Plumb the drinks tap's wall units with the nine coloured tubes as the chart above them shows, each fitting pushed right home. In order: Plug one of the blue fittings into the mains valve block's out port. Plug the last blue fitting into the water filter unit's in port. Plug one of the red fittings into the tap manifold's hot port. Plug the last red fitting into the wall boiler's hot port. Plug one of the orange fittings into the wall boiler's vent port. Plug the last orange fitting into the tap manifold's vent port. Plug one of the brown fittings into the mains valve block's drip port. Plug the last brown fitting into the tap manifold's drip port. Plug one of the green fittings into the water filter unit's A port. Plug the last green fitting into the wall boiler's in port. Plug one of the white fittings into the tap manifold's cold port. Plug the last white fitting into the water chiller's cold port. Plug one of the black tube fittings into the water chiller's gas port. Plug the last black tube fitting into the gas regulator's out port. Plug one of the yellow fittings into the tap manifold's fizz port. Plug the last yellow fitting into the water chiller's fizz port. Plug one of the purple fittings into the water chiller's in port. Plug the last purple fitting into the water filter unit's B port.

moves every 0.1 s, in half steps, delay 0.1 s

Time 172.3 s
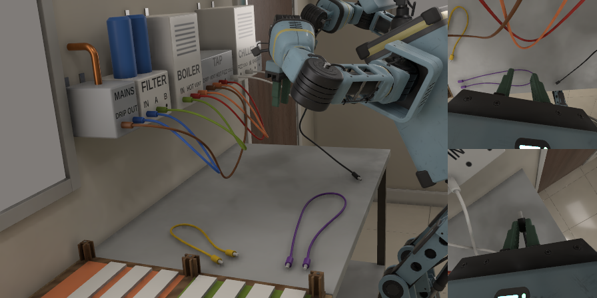C516 R553571742462589527558500581015e634528775 L536578627488599510563500578035e549552551

R421486547502456502500
R422498539502476502500
R439504524500490500500
R463504514500496500500
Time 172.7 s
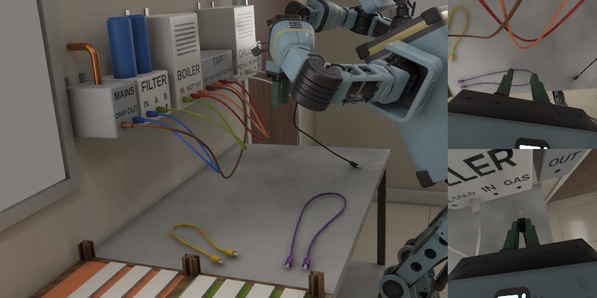C516 R537570750457589518539500592015e630533774 L535578627488599510563500578035e549552551

R483502505
hold
hold
hold
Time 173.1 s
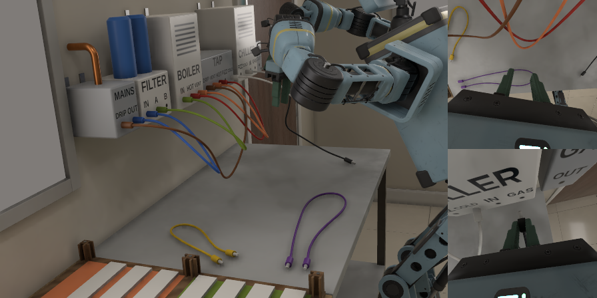C516 R535570751457588518538500592015e628534773 L536578627488599510563500578035e549552551

hold
hold
hold
hold
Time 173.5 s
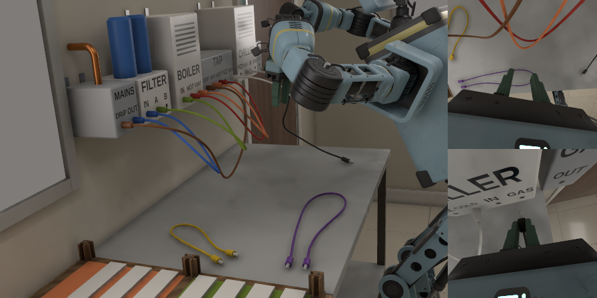C516 R535570751457588518538500592015e628534773 L536578627488599510563500578035e549552551

hold
hold
hold
hold
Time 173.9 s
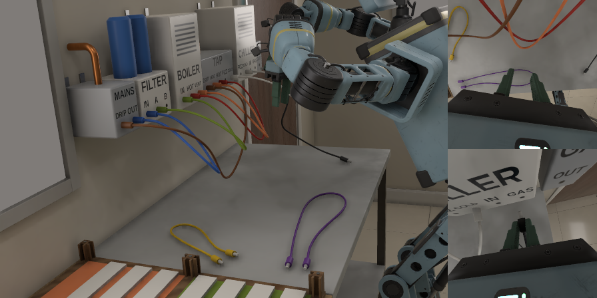C516 R535570751457588518538500592015e628534773 L536578627488599510563500578035e549552551

R491498515
R483496525500498500500
R480498523
R481500513
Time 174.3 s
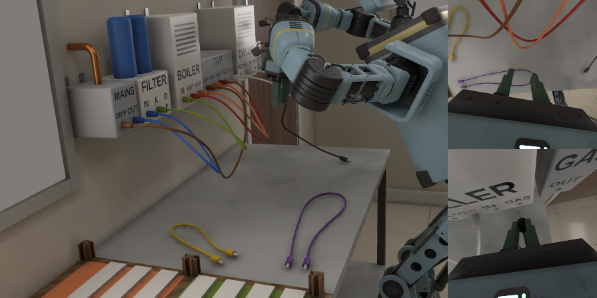C516 R533569755457589517538500593015e628534773 L536578627488599510563500578035e549552551

R483500507
R485498505
hold
hold
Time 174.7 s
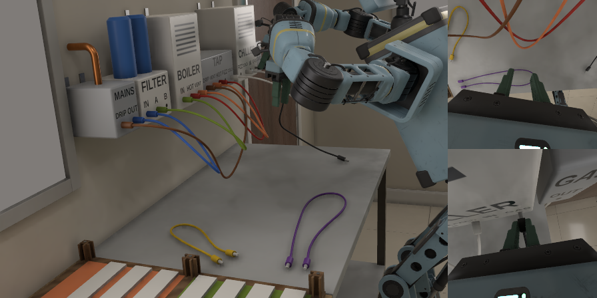C516 R530569756457589517538500593015e625535771 L536578627488599510563500578035e549552551

hold
hold
R491500503
R483500505
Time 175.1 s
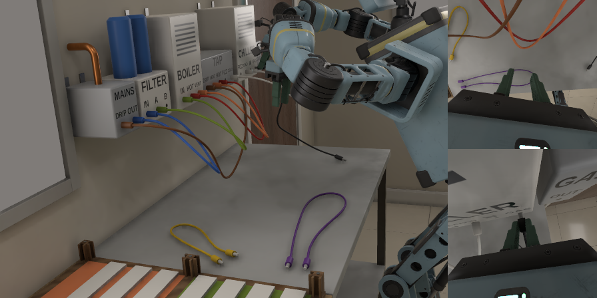C516 R530569756457589517538500593015e625535771 L536578627488599510563500578035e549552551

R478500508
R481502507
R478502508
R476502510501500504500
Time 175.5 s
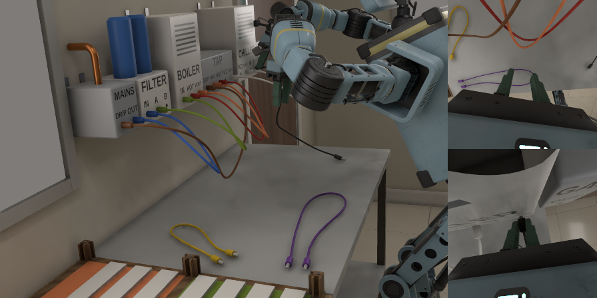C516 R528569757458589517538500593015e623536769 L536578627488599510563500578035e549552551

hold
hold
hold
hold
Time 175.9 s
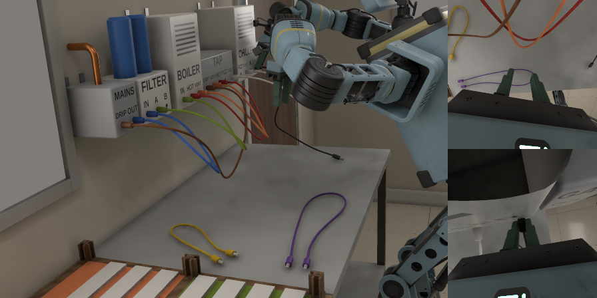C516 R527569758458589517538500593015e622536768 L536578627488599510563500578035e549552551

hold
hold
hold
R493500503
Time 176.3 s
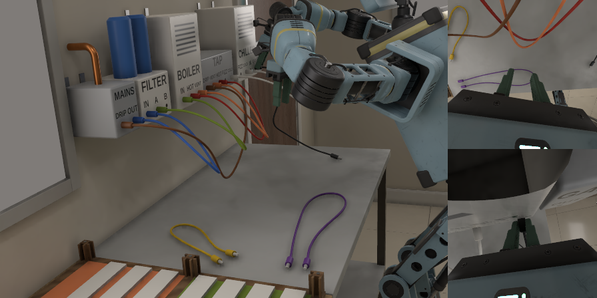C516 R527569758458589517538500593015e622536768 L536578627488599510563500578035e549552551

R502500500
R504500499
R504500499
hold
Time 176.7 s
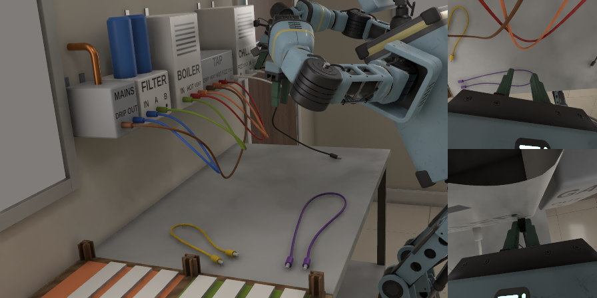C516 R527569758456588518537500593015e624535770 L535579627489599510563500578035e549552551

hold
R502500500500500500520
R500500500
hold
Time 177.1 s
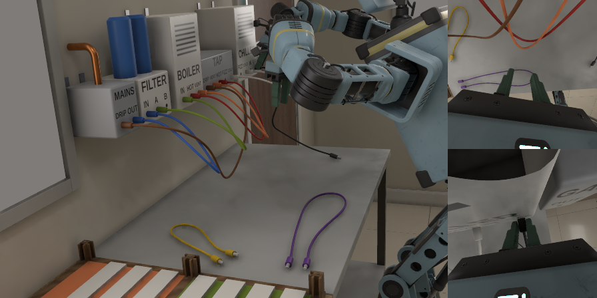C516 R527569758456588518538500593031e624536770 L536578627488599510563500578035e549552551

hold
hold
hold
hold
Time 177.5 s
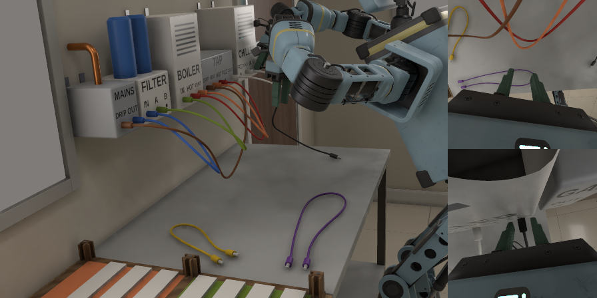C516 R527569758456588518538500593035e624536770 L535578627488599510563500578035e549552551

hold
hold
hold
hold
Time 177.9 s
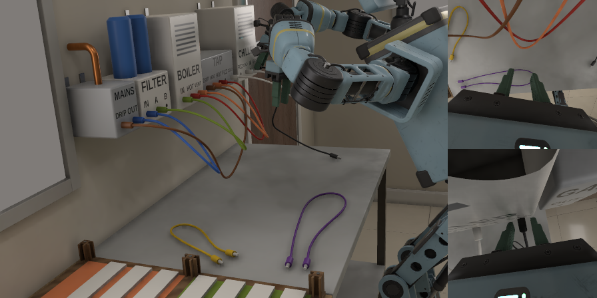C516 R527569758456588518538500593035e624536770 L536578627488599510563500578035e549552551

hold
hold
hold
hold
